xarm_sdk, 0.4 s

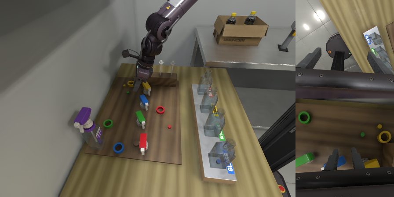R 371 -694 112, 26 -26 -93, -71 -70 0, 30. L 441 -51 386, 0 0 -100, 0 -100 0, 110. Base. Camera 723 -284 562, -52 -49 -70, -67 74 -2
right.set_servo_cartesian([371.1, -693.5, 112.0, -179.8, -21.4, -45.3])
right.set_gripper_position(229)
left.set_servo_cartesian([440.9, -50.7, 386.1, -179.9, 0.1, 0.0])
left.set_gripper_position(850)
base.move(0.0, 0.0, 0.0)

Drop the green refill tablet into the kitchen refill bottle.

right.set_servo_cartesian([362.8, -767.7, 70.1, -179.8, -24.7, -54.2])
left.set_servo_cartesian([441.0, -50.8, 386.1, -179.8, 0.1, 0.0])
base.move(-0.1, -0.1, 0.0)
